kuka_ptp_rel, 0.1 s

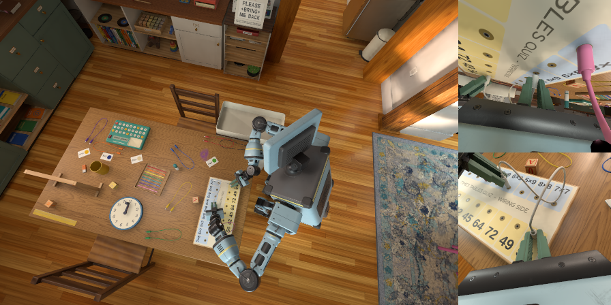R joints 117 4 -107 116 -149 60 78, 400 158 64, 43 58 -69, 81 -58 2, 11. L joints 111 91 -100 121 -70 32 -43, 450 335 73, 42 -59 -69, 81 58 1, 12. Torso joints 331. Base. Camera 346 414 1417, 13 -32 -94, -89 -45 4

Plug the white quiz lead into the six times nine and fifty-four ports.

R: PTP_REL {A1 -0.41, A2 -0.05, A3 -0.21, A4 -0.36, A5 -0.37, A6 -0.19, A7 -0.06}
R: GRIP(0.0)
L: PTP_REL {A1 -0.36, A2 -0.27, A3 -0.21, A4 -0.36, A5 0.23, A6 -0.43, A7 -0.52}
L: GRIP(0.2)
